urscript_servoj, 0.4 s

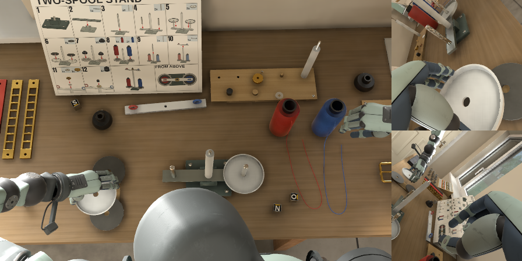R joints 131 91 47 110 45 -48 -129, 382 -283 1072, 8 42 -91, 20 88 42, 7, tips 13 25 104, 13 53 106, 6 36 62, -9 33 55. L joints 107 69 12 112 -2 -11 -128, 323 283 836, 1 -3 -100, -37 93 -4, 81, tips 12 19 99, 18 -94 102, 3 -94 104, -10 -90 102. Torso joints 826. Base. Camera 77 30 1935, 35 0 -94, -3 -100 -1
servoj([2.2781, 1.5959, 0.8208, 1.9267, 0.7831, -0.8345, -2.2497]) # right
rq_move(232) # right
set_thumb([0.013, 0.025, 0.104]) # right
set_index([0.013, 0.053, 0.106]) # right
set_middle([0.006, 0.036, 0.062]) # right
set_ring([-0.009, 0.033, 0.055]) # right
servoj([1.8743, 1.1983, 0.2116, 1.9598, -0.0319, -0.1928, -2.2337]) # left
rq_move(0) # left
set_thumb([0.012, 0.019, 0.099]) # left
set_index([0.018, -0.094, 0.102]) # left
set_middle([0.003, -0.094, 0.104]) # left
set_ring([-0.010, -0.090, 0.102]) # left
set_torso([0.826])
set_base([0.000, 0.000, 0.0000])

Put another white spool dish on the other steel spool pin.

servoj([2.2760, 1.5963, 0.8187, 1.9260, 0.7802, -0.8342, -2.2521]) # right
rq_move(231) # right
set_middle([0.005, 0.037, 0.061]) # right
servoj([1.8822, 1.0316, 0.3828, 2.1343, 0.0208, 0.0362, -1.9884]) # left
set_thumb([0.010, 0.012, 0.101]) # left
set_index([0.017, -0.084, 0.105]) # left
set_middle([0.004, -0.089, 0.105]) # left
set_ring([-0.011, -0.086, 0.103]) # left
set_torso([0.827])
set_base([0.000, 0.000, 0.0002])
